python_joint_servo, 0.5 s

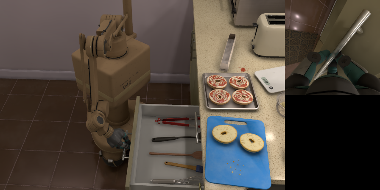R joints 58 74 163 42 92 -92, 442 -376 645, 55 39 -74, 60 43 67, 6, tips 0 -17 119, 11 6 121, -9 5 120. Torso joints 34. Camera 1292 -1218 2094, -48 56 -68, 77 63 -3
arm.servo_j([1.005, 1.296, 2.853, 0.735, 1.608, -1.611])
arm.gripper.move(0.006)
arm.move_thumb(0.000, -0.017, 0.119)
arm.move_index(0.011, 0.006, 0.121)
arm.move_middle(-0.009, 0.005, 0.120)
torso.move(0.034)

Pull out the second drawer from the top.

arm.servo_j([1.171, 1.306, 2.812, 0.719, 1.719, -1.735])
arm.gripper.move(0.020)
arm.move_thumb(0.000, -0.026, 0.120)
arm.move_index(0.021, 0.012, 0.122)
arm.move_middle(-0.021, 0.012, 0.122)
